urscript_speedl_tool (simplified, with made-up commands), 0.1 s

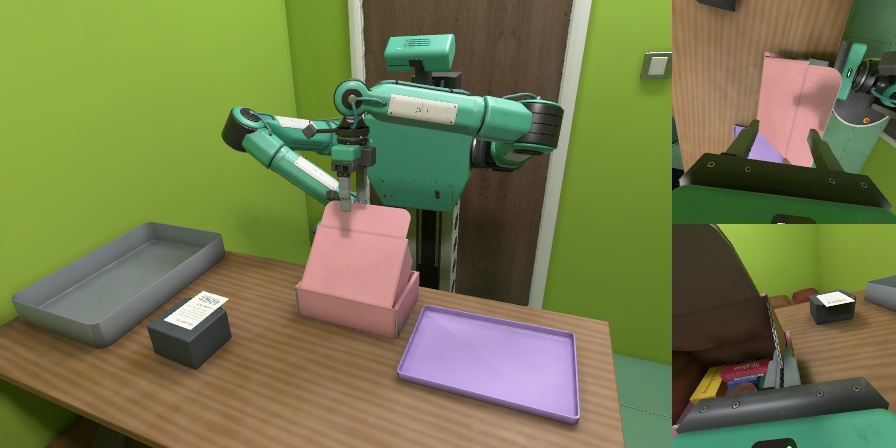R -74 528 909, -43 22 -87, -89 3 45, 2. L 13 358 859, -4 100 -9, 42 10 90, 71. Base. Camera 621, -3 43 90, 100 7 0

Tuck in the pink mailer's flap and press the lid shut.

right: speedl(in_tool([0.000, 0.000, 0.000, 0.00, 0.00, 0.00]), a=5)
right: rq_move(248)
left: speedl(in_tool([0.000, 0.000, 0.000, 0.00, 0.00, 0.00]), a=5)
left: rq_move(90)
set_base([0.000, 0.000, 0.00])
